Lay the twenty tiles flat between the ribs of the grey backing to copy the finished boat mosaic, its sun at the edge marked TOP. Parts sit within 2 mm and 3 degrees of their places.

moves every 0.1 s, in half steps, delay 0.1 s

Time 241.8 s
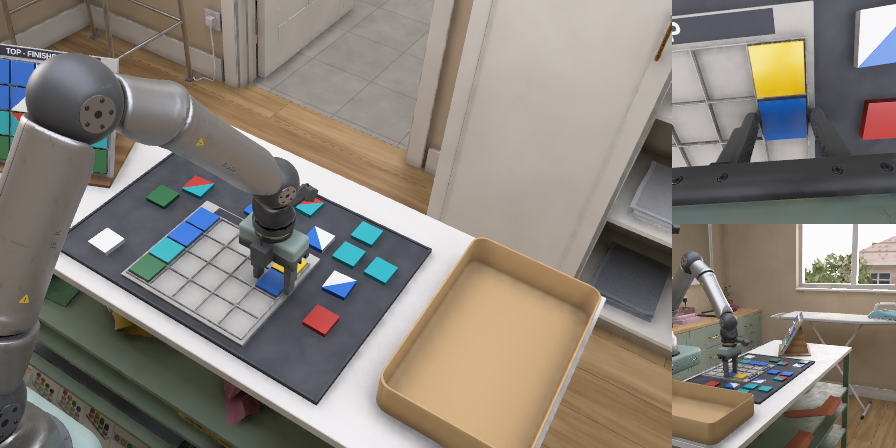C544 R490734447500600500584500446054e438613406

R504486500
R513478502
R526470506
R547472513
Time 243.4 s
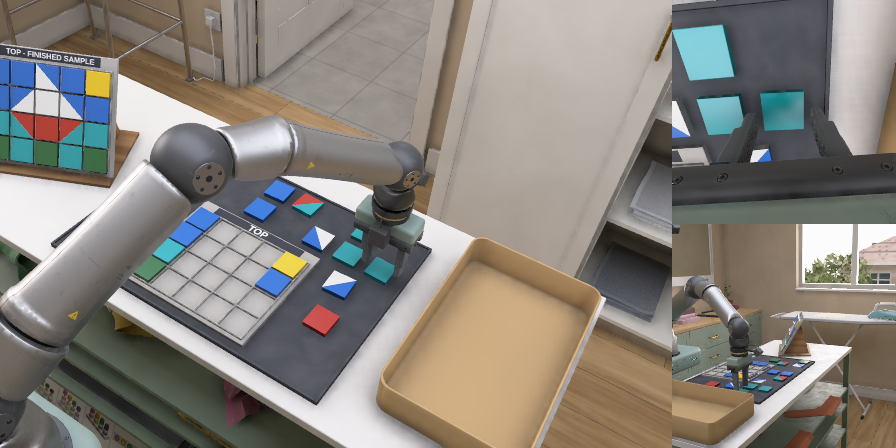C544 R538732458500600500585500447054e466640414

hold
hold
R499510502500504500500
R500518504500508500500
R501518503500506500500
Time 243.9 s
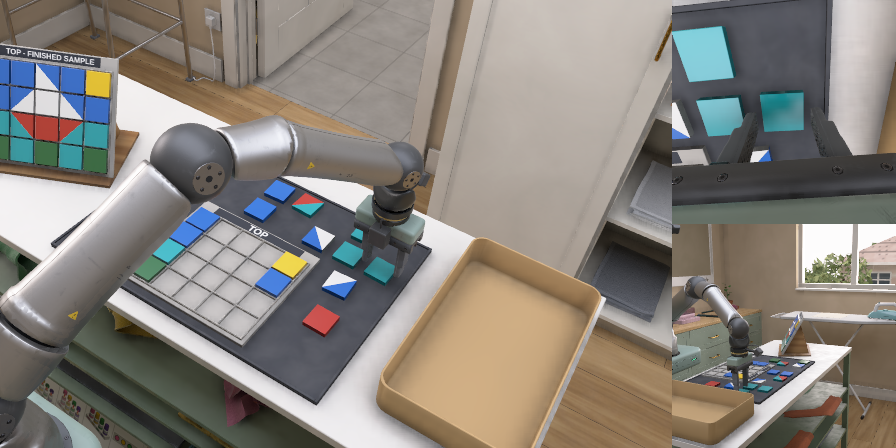C544 R538733458500600500584500446054e466641414

R500510500
hold
R500502500
hold
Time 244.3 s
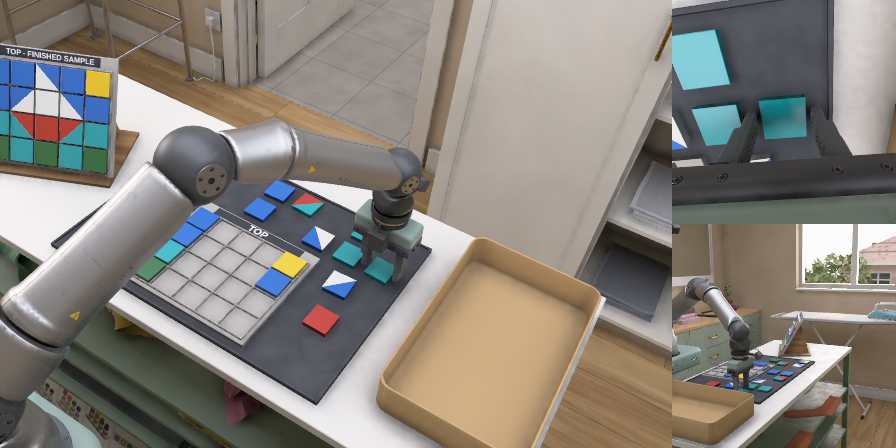C544 R538736458500600500583500444054e467642415

hold
R500500500500500500487
hold
hold
hold
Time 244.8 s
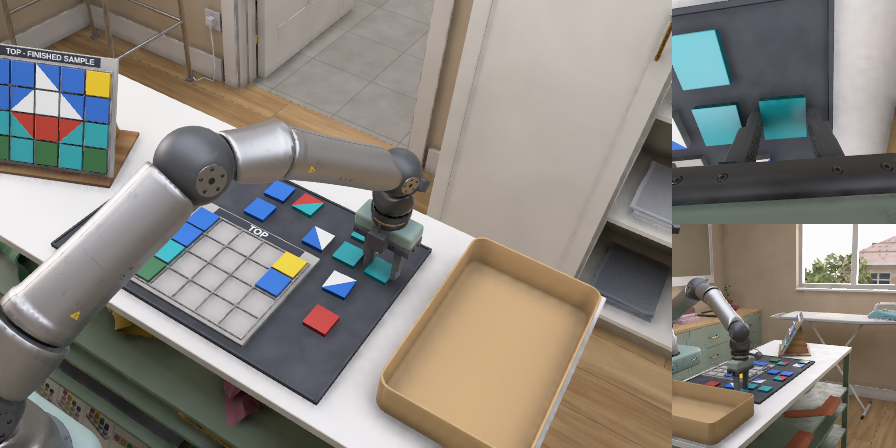C544 R538736458500600500583500444045e467642415

hold
R498490499500500500494
R493480496
R481468493
R466462487
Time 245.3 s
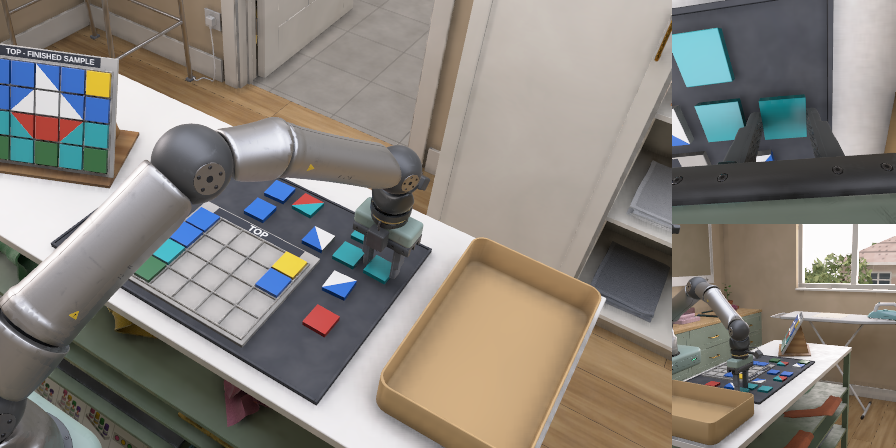C544 R537734458500600500583500444045e466640414

R446470478
R429482471500498500500
R416488467
R407492462499498502500
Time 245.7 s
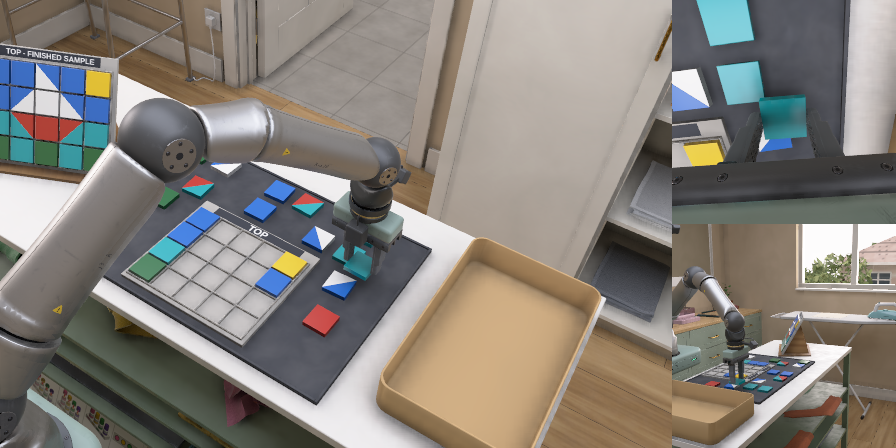C544 R526728453501600500583500444045e457628410

R405496461e438444476
R405500461
R403504461499498502500
R407506462
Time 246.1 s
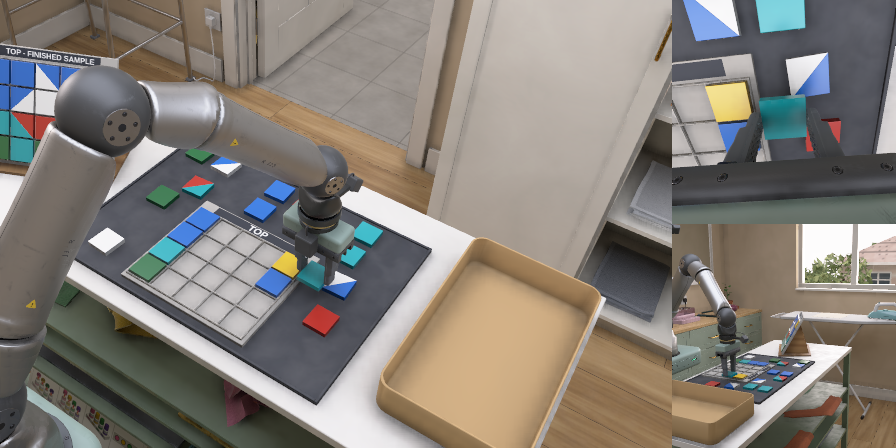C544 R505727445500600500583500445045e444615404

R418508468500498500500
R433510473
R454512481
R472510488
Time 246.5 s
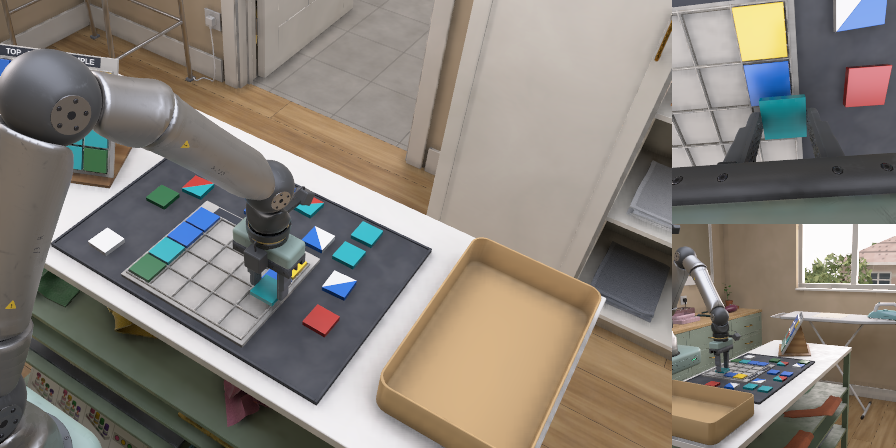C544 R487728437500600501584500446045e434607398

R487504496
hold
R500500500
hold
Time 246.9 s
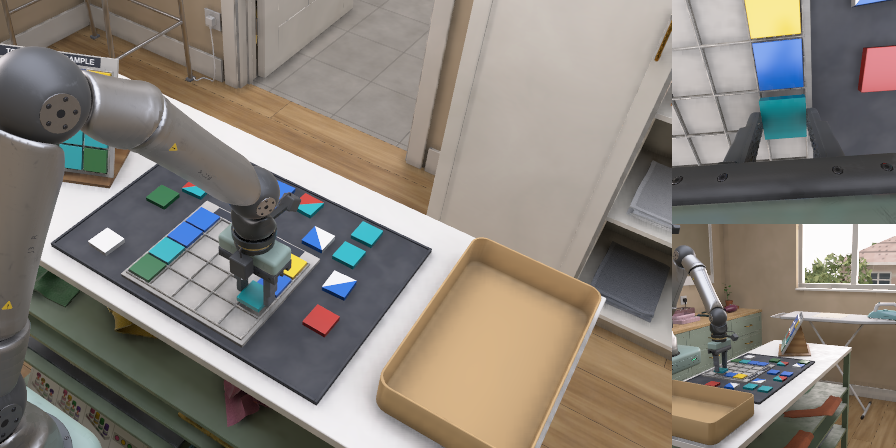C544 R483730436500600500584500446045e433606397

R500502500
R502508501500498500500
R501514503
R501516503
R500512500
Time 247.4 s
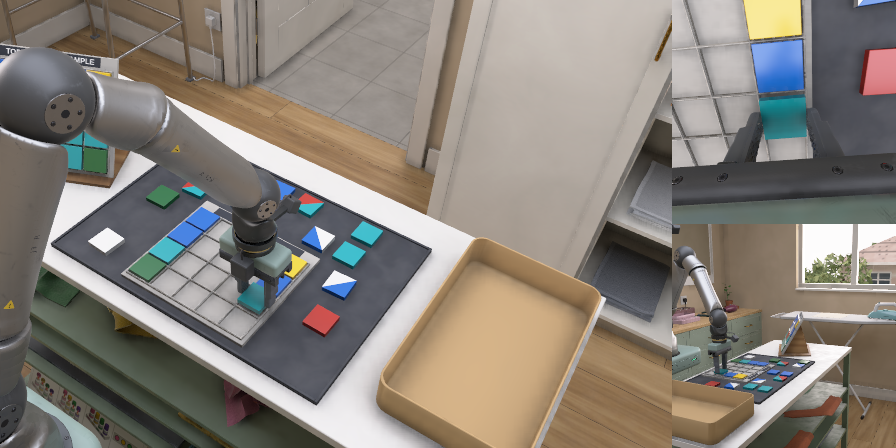C544 R483731436500600500585500447045e434607398

R500508500
R500506500
R500504500
hold
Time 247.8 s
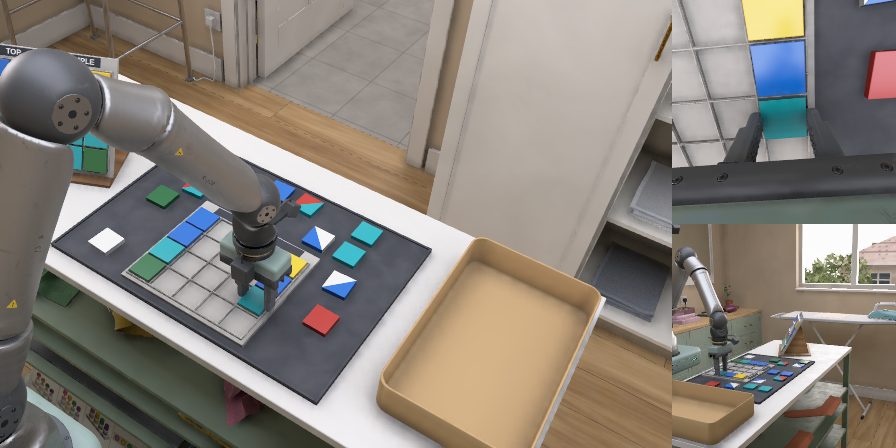C544 R483734436500600500585500447045e434608399

hold
R500500500
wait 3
R500500500500500500514
R500500500500500500509
hold
hold
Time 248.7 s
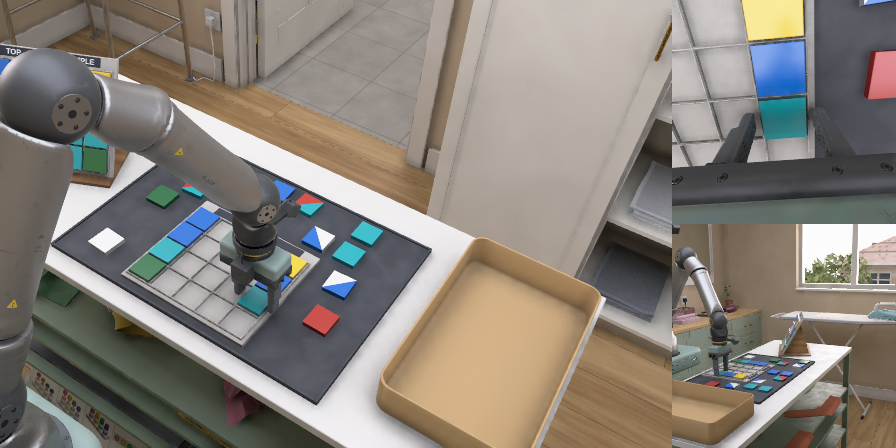C544 R483734436500600500585500447059e434608399

R499498502
R498490504
R495482511
R489474526
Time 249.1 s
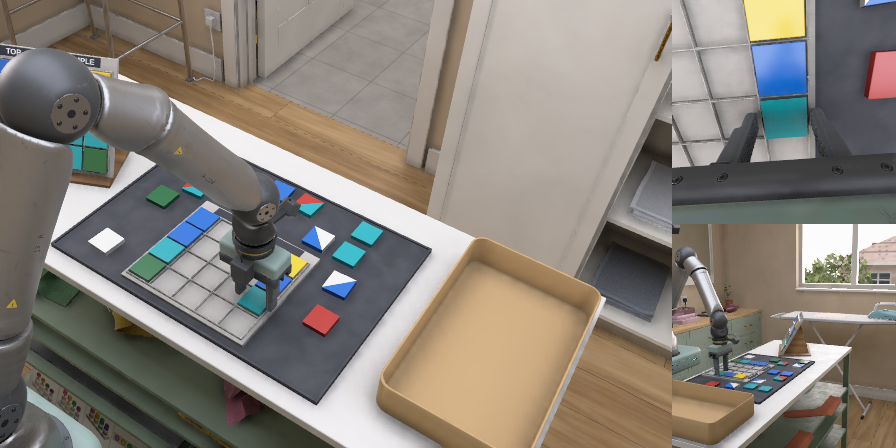C544 R483733437500600500585500447054e434607399

R484474546
R475482568
R468492587500502500500
R463496600
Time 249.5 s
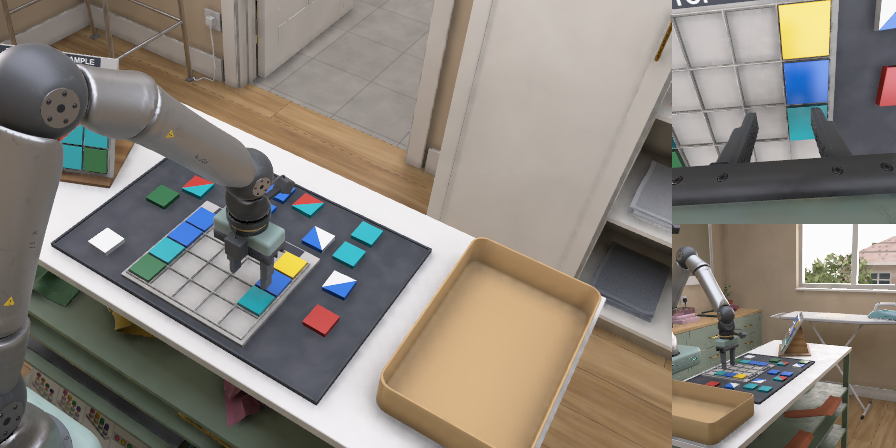C544 R479728446500600500585500447054e431607401

R460498605500502500500
R459500609
R458500611500502500500
R459502609
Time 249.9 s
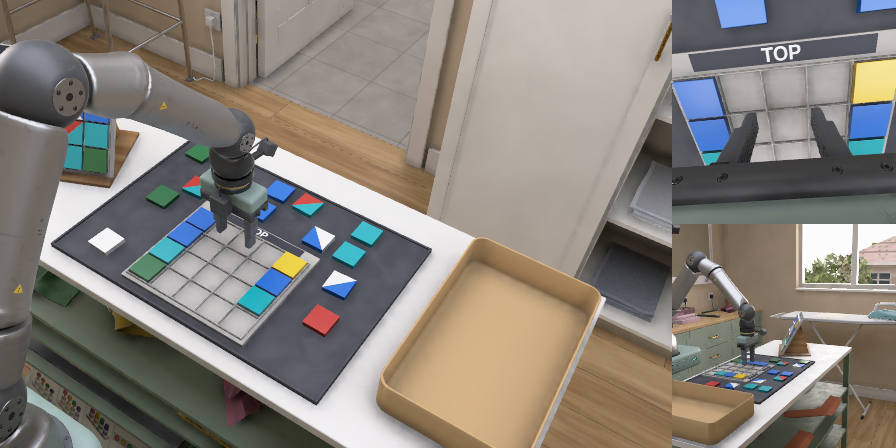C544 R471727470500600500584500445054e427613412

R460502607
R461504608502502501500
R460506610
R459508609
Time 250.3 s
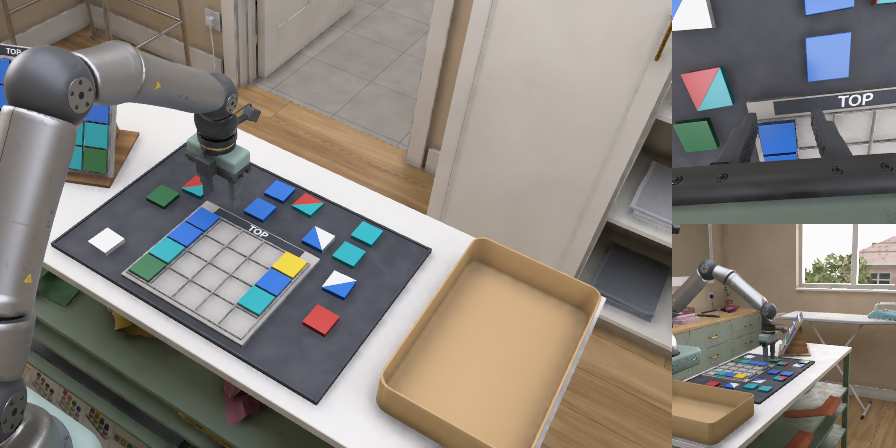C544 R462727494500600500583500444054e425623425

R459508609500502500500
R459510609
R461514604
R468512591
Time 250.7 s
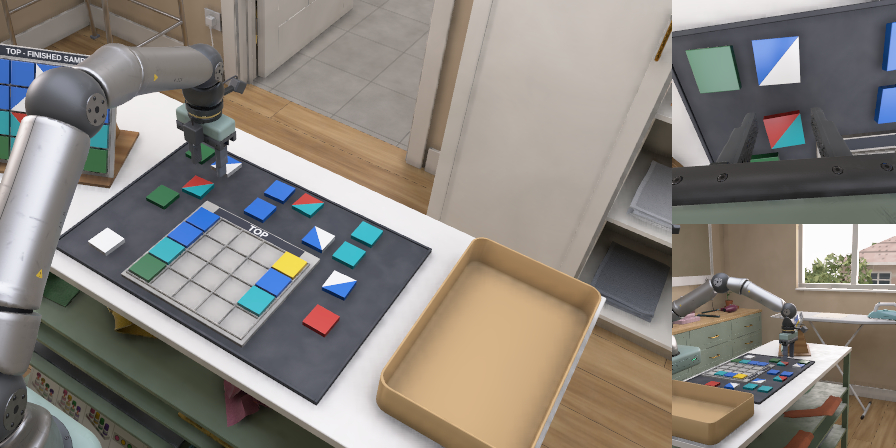C544 R452729518500600499582500443054e422641439

R476512571503502499500
R483510547
R491506527
R496502512
